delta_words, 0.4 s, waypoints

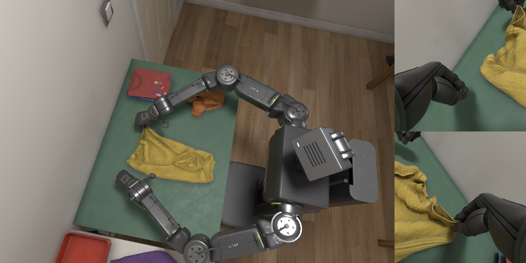R -192 1098 434, -13 99 -3, -96 -14 -24, 0, tips 13 33 105, 18 44 106, 4 42 105, -11 38 103, -23 40 92. L -239 1098 190, -11 99 8, 80 14 -59, 0, tips 12 -37 103, 19 -43 105, 3 -42 105, -11 -42 102, -23 -44 92. Base. Camera 1155, 6 93 36, 100 -7 0

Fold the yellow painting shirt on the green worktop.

R down 1 tipaway 0t502521491i498486495m500496497r500500500l500500500 L away 1 tipaway 0t500503501i501497500m500496500r500495501l498495500 B500500500
